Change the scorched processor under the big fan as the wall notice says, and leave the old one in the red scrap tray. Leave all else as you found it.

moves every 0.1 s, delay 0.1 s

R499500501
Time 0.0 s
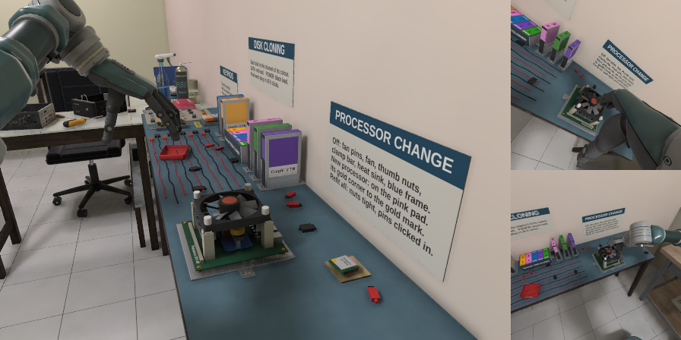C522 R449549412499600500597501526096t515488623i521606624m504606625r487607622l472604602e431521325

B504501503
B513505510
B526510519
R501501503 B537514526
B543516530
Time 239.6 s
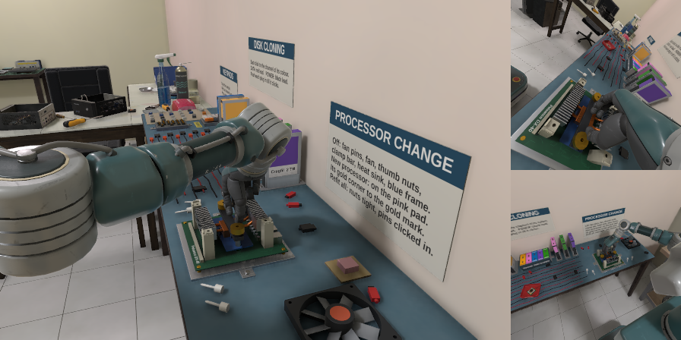C522 R492590410500600500467500594027t516530623i523572626m506572625r490540566l479539560e450539327

R499500483t497492501
R492500485t500491502
R487500490t503492501
R483500496t506495501
R483500504t507499501
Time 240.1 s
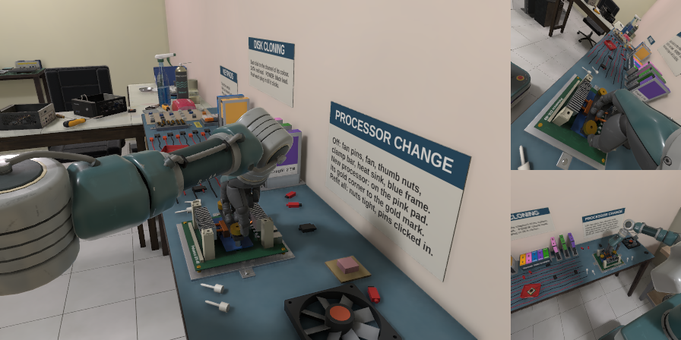C522 R491590403500600500467500594038t509518624i523572626m506572625r490540566l479539560e448539322

R486500511t507502500
R492499515t505505500
R499499517t503508499
R507499519t500509499e508499515
R514499520t497508499e511498521
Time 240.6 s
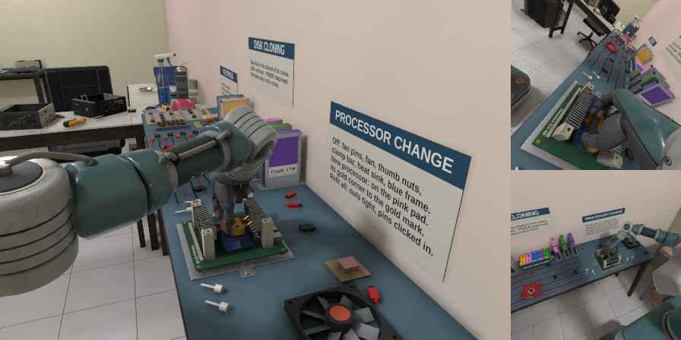C522 R486590408500600500467500594039t522518625i523572626m506572625r490540566l479539560e448540322

R520499513t493507499
R523500499t493502500
R518499484t497498500
R510499475
R498499473t500497500
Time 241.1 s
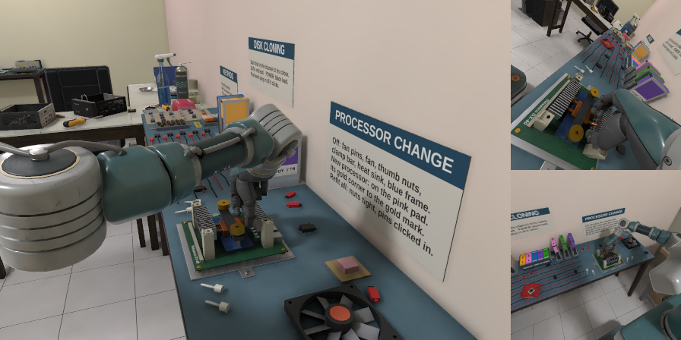C522 R496590409500600500467500594033t515524624i523572626m506572625r490540566l479539560e451540329

R487500477
R484500484
hold
hold
hold
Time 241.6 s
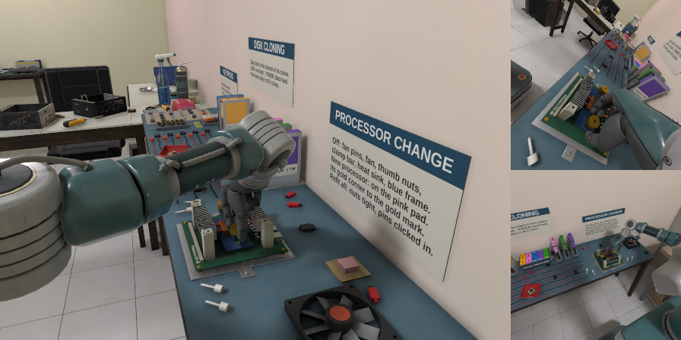C522 R492590400500600500467500594035t515522624i523572626m506572625r490540566l479539560e447540320

hold
Rt500505500i500494499m500495500
Rt500510500m500489500
Ri500495500m500495500
Rt500503500i500496500m500495500
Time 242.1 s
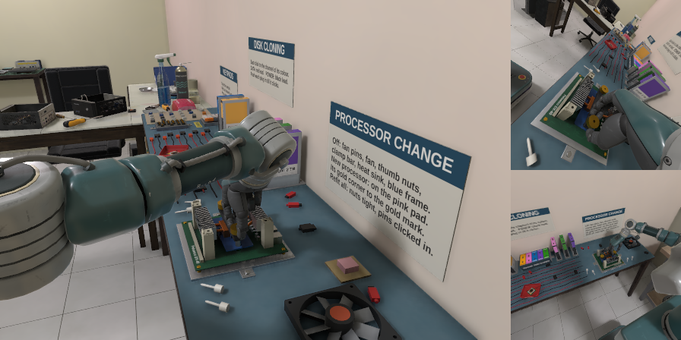C522 R492590400500600500467500594023t515528624i523567625m506566626r490540566l479539560e447540321

Rt500498500i500496500m500500499
Rt501506498i500497499m500495498
Rt502524492i499490497m500488495r500500498l500500498
Rt505538482i498483493m499481491r500500497
R499499500500504500500t505541479i497480492m499479490l501500497
R498499500500511500500r500500497
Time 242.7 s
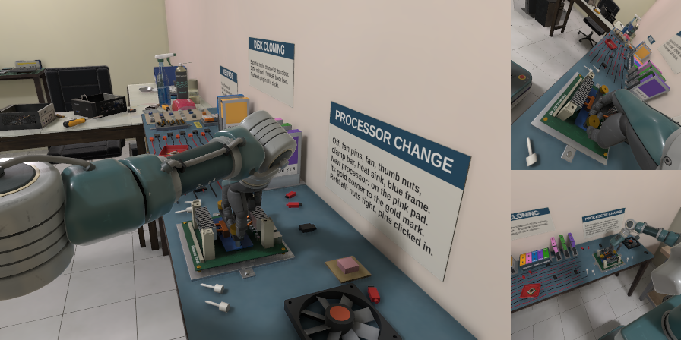C522 R492590400500600500467500595017t516532623i524564625m506564625r490540564l479539558e447540321

R498499500500521500500t504539480m499478490r500500497l501501497e491495485
R498499500500531500500t504537481i497481493m498479490
R498499500500537499500t504534484i497483494m497480491r500500497l500500498
R498499500500539499500t504531486i497485495m497482492l500500498
R498499500500539500500t504528488i497487496m498483493r500501497l500500498
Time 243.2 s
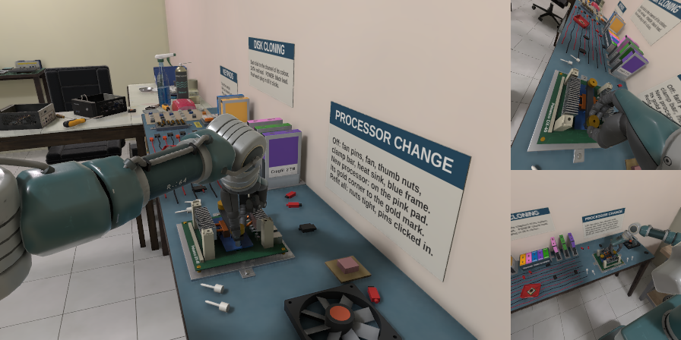C522 R492590400500600500514500599017t515532624i524564625m506565625r490540560l479540554e442537313

R498499501501539500500t503526490m500485494l500501498
R498499501500538500500t503525491i497487496m501486494r500501498e496493494
R498499501500539500500t503524491i498488496m501487494r500501499l500501499
R498499501500531500500t502523491r500501499l500501499
R498499501501517500500t502522491i498489496m499487494
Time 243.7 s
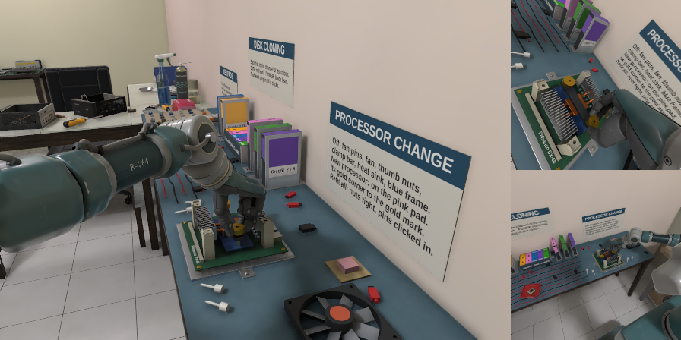C522 R491590400500600500573500568018t515532624i524564625m506565626r490541557l478541552e439534308

R499499501r499501499
Rt503524491i497488496m499486494
Rt504528488i497486495m500484493r500501499
R499498500500503500500t504531486i497484494m500483492
R499498500500509500500
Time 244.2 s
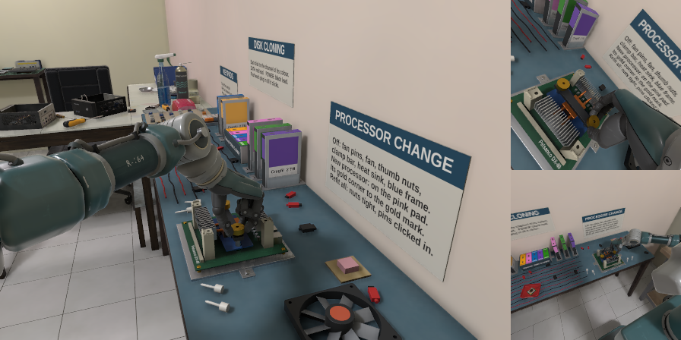C522 R491591400500600500579500562018t515532624i523564625m505564625r490543556l478541551e440535309

R499498501500518500500t504531486
R499499501500526500500
R499498501500524499500
R499498501499514499500t504530487i498485495
hold
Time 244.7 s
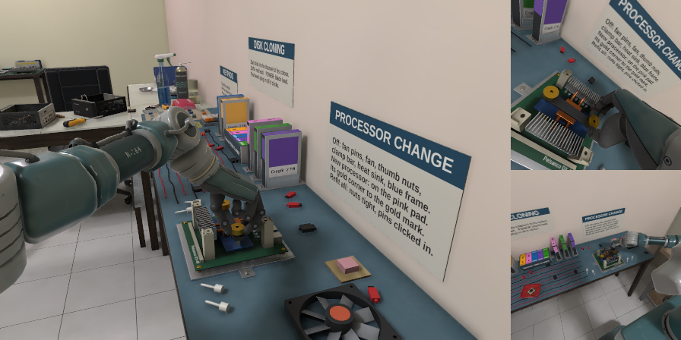C522 R491591401500600500595500533017t515532624i523564625m505564625r490543556l478541551e442536312

R499498500500500500500
Rt504529488m500485493
Rt504528488i497486495
R499498501500504500500t504527489m500485494
R499498501500510500500e505497507
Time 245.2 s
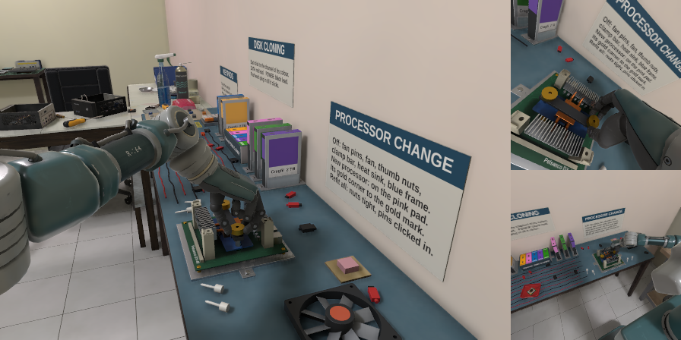C522 R491590400500600500595500531017t515532624i524564625m505564625r490543556l478541551e442536313

R499499501500518500500
R499499501500526500500
R499499501500524500500t503526490i498487496m501486494
R499499501500513500500
hold
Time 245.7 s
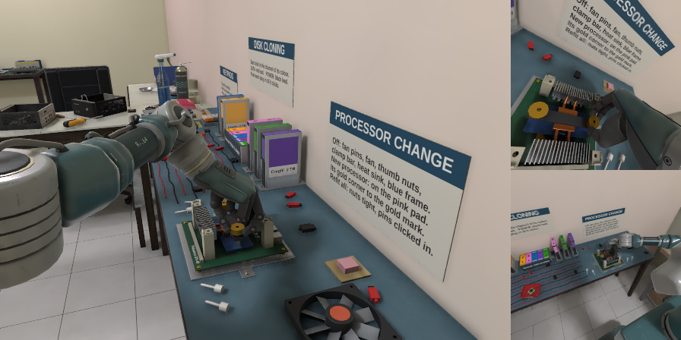C522 R491590401500600500600500498018t514531624i524563625m506564625r490543556l478541551e446537319

Rt504526490i498488496m499486494
Rt504525491i498489496m499487494
Rt502513496i499494498m500493497
Rt500499500i499500500m501500500
Ri500501500m501501500
Rt500499500i500502500m500501500
R498499500t500499500i500502500m500502500
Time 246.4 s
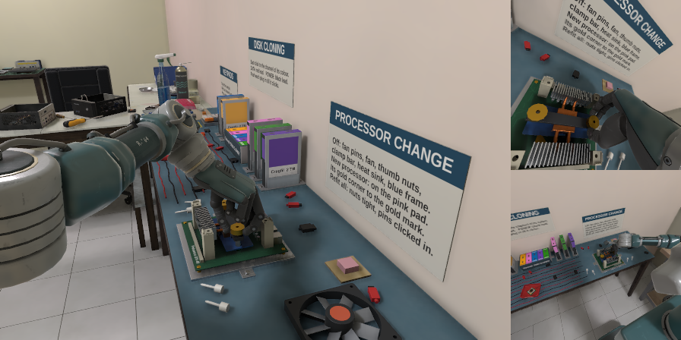C522 R491590401500600500600500497022t513529624i524565625m507566626r490543556l478541551e447537320

Rt500498500i500502500m500502500
Rt501493500i499507500m500506499r500499504l500500502
Ri499507500l500499503
Ri500504500m500503500r500498507l501498506
Ri500499500
R499499501499495500500t501500500i500499500r500500503l500500503
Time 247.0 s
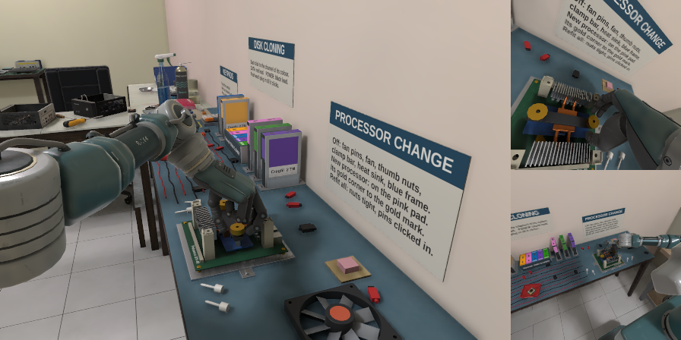C522 R491590401500600500600500497036t514522624i524573625m507572625r490541560l478540554e447537320

R499499501499486500500i500499500r500500502l500500502
R499500500500473500500r500500502l500500502
R499500499500461500500e483495475
R499499499500455499500r500500502
R499498499500454499500
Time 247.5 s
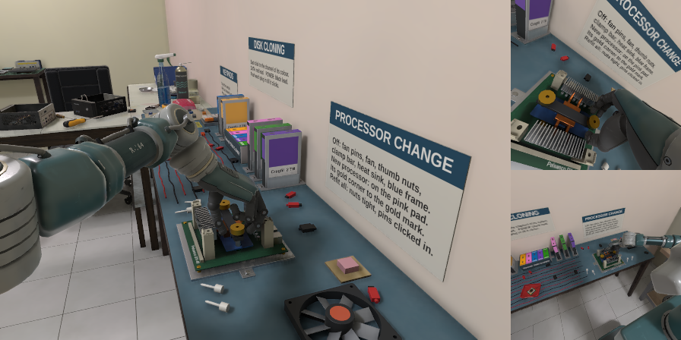C522 R491591401499600499595501531035t515522624i524571625m507572625r490541565l478540559e443536313

R500499500500456500500e491494488
R501499500501458500500
R501499501501460500500
R500500500500459500500
R499499501500457500500
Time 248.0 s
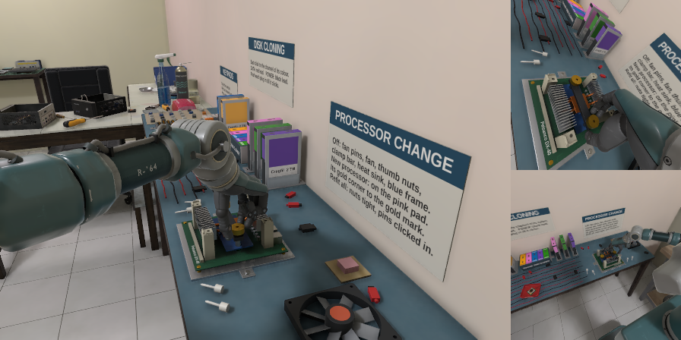C522 R492590400500600500547501588035t515522624i524571625m507572625r490541566l478540559e439534309

R499499501500455500500
R499500501500453500500e518508527
R499500501501460499500
R499499502501477499500
hold
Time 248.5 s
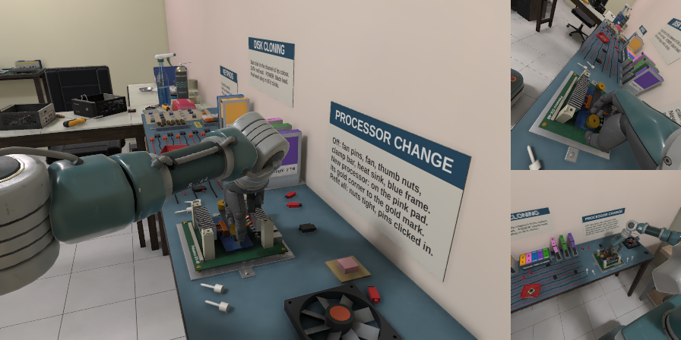C522 R492590400500600500473500596035t515522624i524571625m507572625r490541566l478540559e446537319

R498499500
hold
Rt500504500i500496500m500495500
Rt500510500i500490500m500489500
Rt500508499i499496500m500496499r500500499
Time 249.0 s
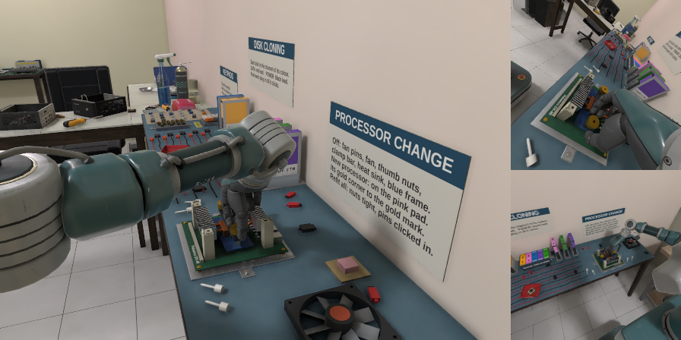C522 R492590400500600500467500594033t515523624i524571625m507571626r490541566l478540559e447538320

R499499500t500499500i500499500m500498500r500499500
Rt501506498i499495499m499495498
Rt502523492i499486496m499486495r500500498l501500498
Rt504537483i497479492m499480490r500500497
Rt505539480i497478491m499479489r500500497l501500497
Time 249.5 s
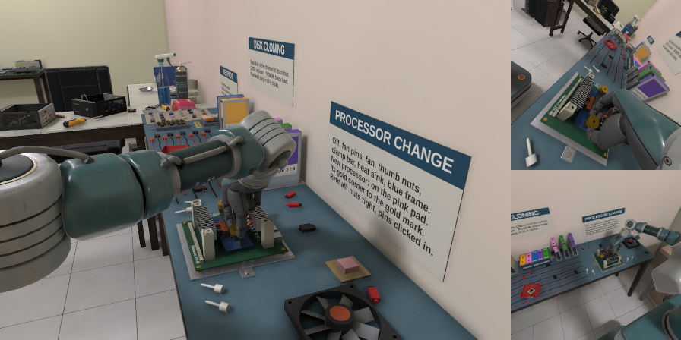C522 R492590400500600500467500594019t515530623i524565625m506564625r490540566l479540559e447538320

R499499500500503500500t506538481r500500497
R498499500500509500500m499480490r500500497l500500498
R498499500500517500500t506536483i496479492m500481491r500500497l500500498
R498499500500525500500t506533485i496481493m500482492r500500497l500500498e489494482
R498499500500525500500t506531487i496483494m499483493r500500497l500501498
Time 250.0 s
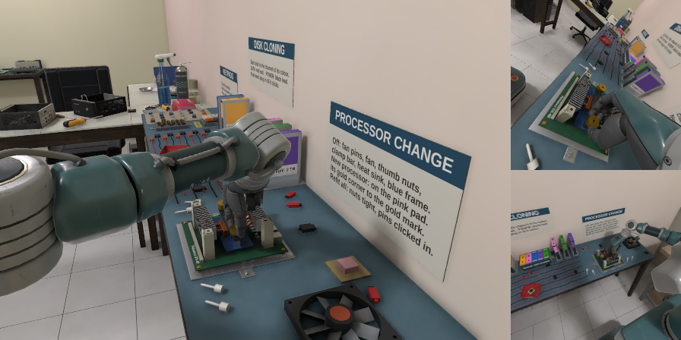C522 R492590400500600500479500598017t513532623i525563625m506563625r491540561l479540555e445538318

R498499500500515500500t506528488i497484494m498484493l500501498
Rt506525490i498485495m498485493r500501498l500501498
Rt506523491i498486495m499486494
Rt506522492m500487494r499501499l500501499
R498499500500503500500i497487496r499501499l500501499
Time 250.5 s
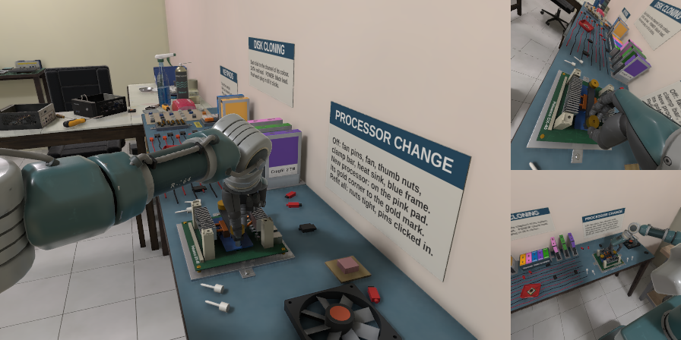C522 R492590400500600500501500600017t514531623i524564625m505563625r491540557l479541552e443536313

R498499500500509500500t505523491i497486495
R498499500499517500500t505525491r500502499
R498499500500526500500t506526490i498484495m499485494
R498499500500525500500t506528489i498483494m499485493
R498499500500515499500
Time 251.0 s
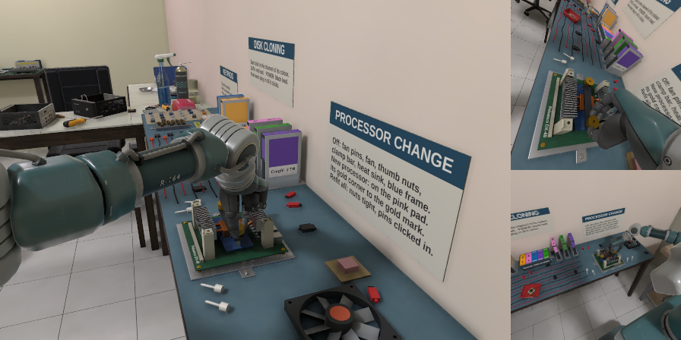C522 R492590400500600500523500597018t514531623i524564625m506563625r490542556l478542551e441535310

Rt506527489
R499499501500501500500i497484494
Rt507526490
hold
R498499500500503500500
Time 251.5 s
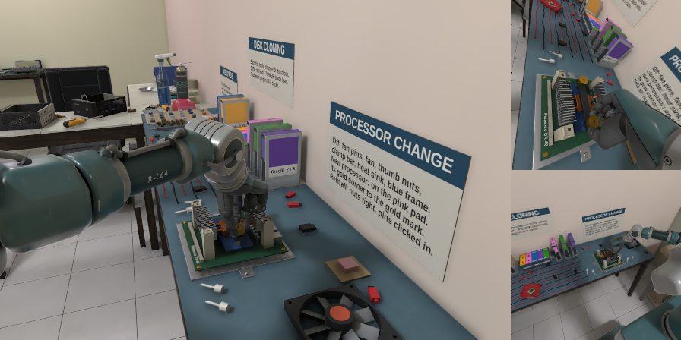C522 R492590400500600500535500594017t514531623i524564625m505563625r490543556l478542551e440534309

R498499500500509500500
R498499500500518500500t507526490m500486494
R498499500500526500500e497494496
R498499501500525499500
R498499501500515499500
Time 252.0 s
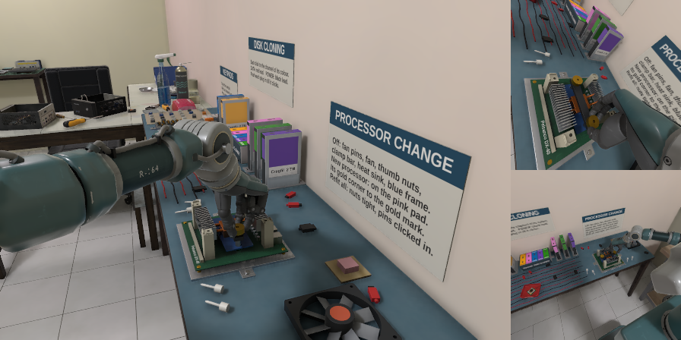C522 R492590400500600500555500584017t514531623i524564625m506563625r490543556l478542551e439533308

Ri497485495
hold
Rt508525490
R499499500500503500500m500486494
R499499500500510500500
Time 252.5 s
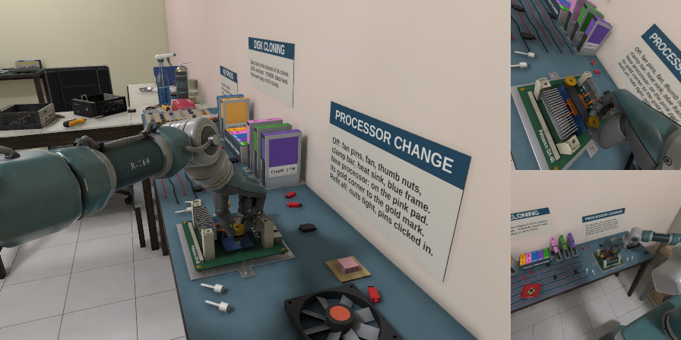C522 R492590400500600500565500576018t513531623i524564625m506563625r490543556l478542551e439532308

R498499501500518500500
R498499501500526500500
R498499501500525500500
R499499500500515500500t509525491i498486495
hold
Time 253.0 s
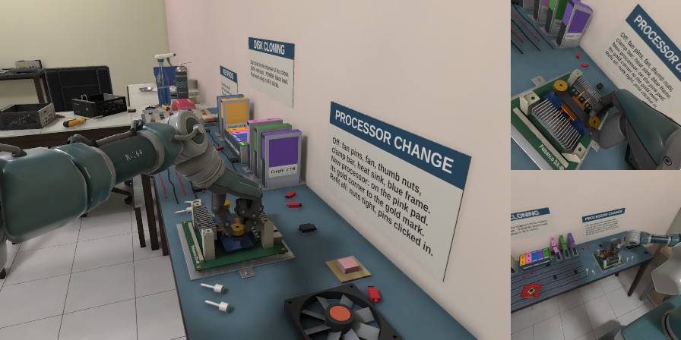C522 R491590401500600500585500553018t514531623i524562625m507565626r490543556l478542551e441533310

Rt509524491i498489496
hold
R499499499500504500500t508523492
R499499499500510500500
R499499500500518500500e506498507
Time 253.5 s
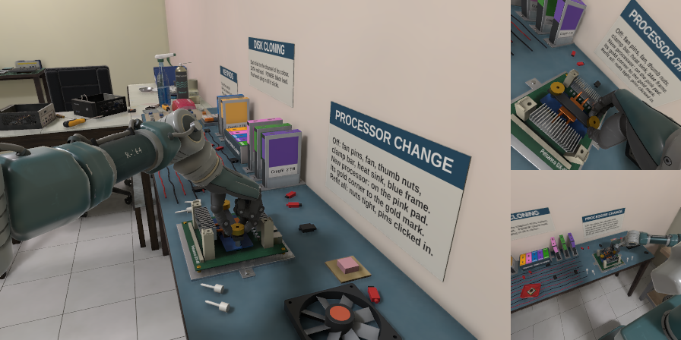C522 R491590401500600500588500548017t515531624i524562625m507565626r490543556l478542551e441533310

R498499500499526500500t508522492
R498499500499525500500
R499499499500515500500
R499499498500506500500
hold
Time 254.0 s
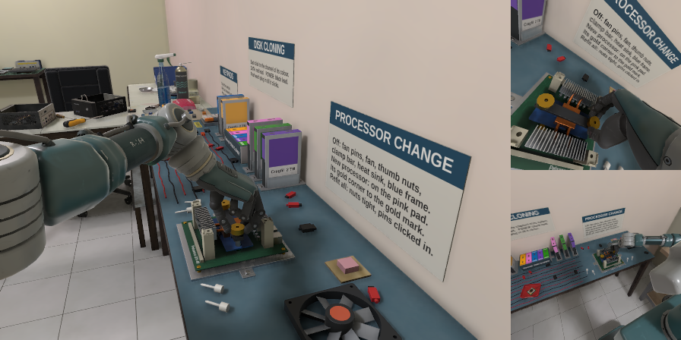C522 R491590401500600500598500518017t514531624i524561625m507565626r490543556l478542551e445534316

Rt510522492i497490497m498484493
Rt506513496i498495498m499491496
Rt500501500i500499500m500499500
Rt500499500i500501500m500501500
Rt500498500i500501500m500501500
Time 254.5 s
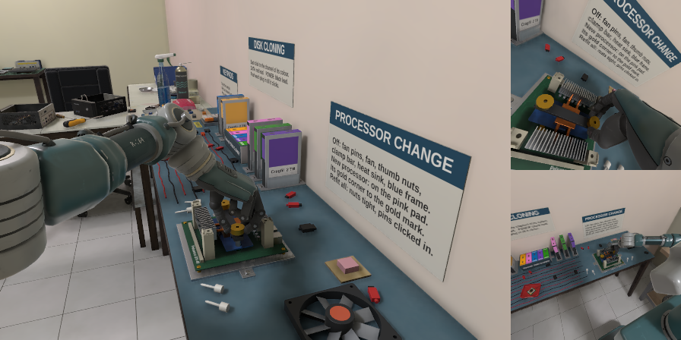C522 R491590401501600500599499517019t514531624i524562625m507566626r490543556l478542551e445534316

Rt501498500i500502500m500501500
Rt500498500m500502500
Rt500494500i499507499m500505499r500498502l500499501
Rt501494500i499508499m499504499r500498506l501498505
Ri499507499r500500505l500499504
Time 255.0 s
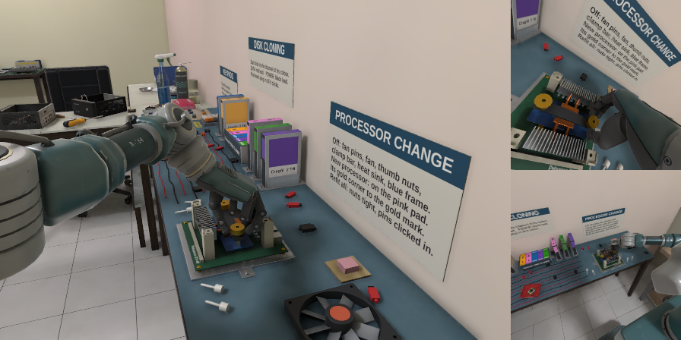C522 R491590400500600500599500516027t514527624i525567625m507570626r490542556l478542551e445534316

Ri500502501r500499503l501498504
R498499501500495500500i500499501r500500502l501498503
R498499501500484500500t500500501m500499500r500500502l501499503
R499499500500473500500r500500502
R500499500500463500500r500500502e487494482
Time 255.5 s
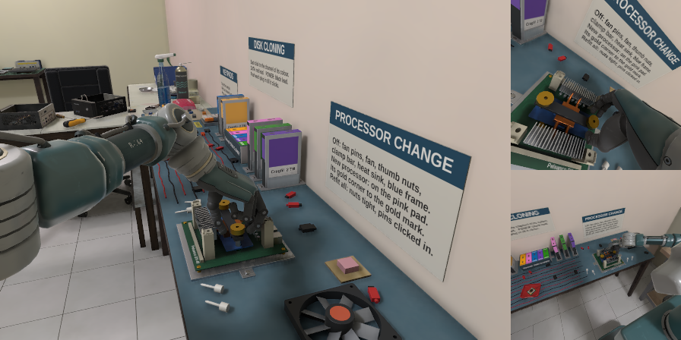C522 R491590401500600500597500525035t515522624i524572626m506572625r490541563l479539557e444533314

R499500499499458500500r500500502l500500501
R499499500500457500500r500500502l500500501
R500499500500459500500l500500501
R501499501501461499500m500501500
R500500501500461499500e505503506
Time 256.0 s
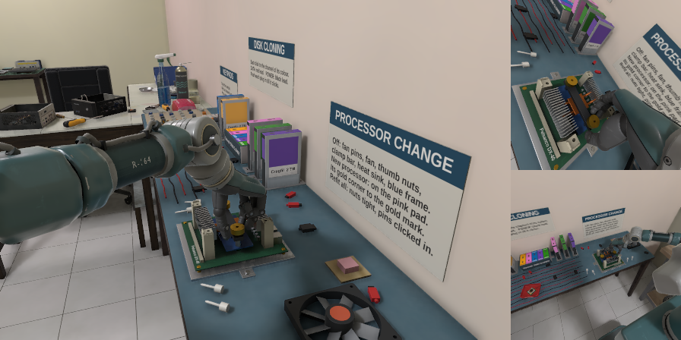C522 R491590400499600499558501581034t515522625i524571626m506571625r490541566l479539559e439532308

R499499501500460500500
R499498501500464500500e509516513
R498499501501477500500
hold
hold
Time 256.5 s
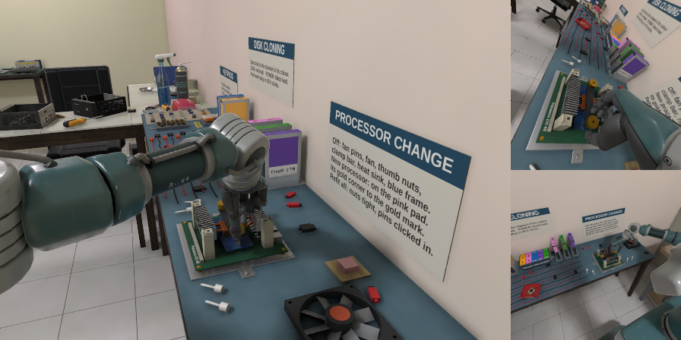C522 R492590400500600500502500600034t515522625i524571626m506572625r490541566l479539559e443537313

hold
Rt500505500i500496500m500496500
Rt500506500i500494500m500491500
Rt500506500i500494500m500493500
Rt500506500i500494500m500495500
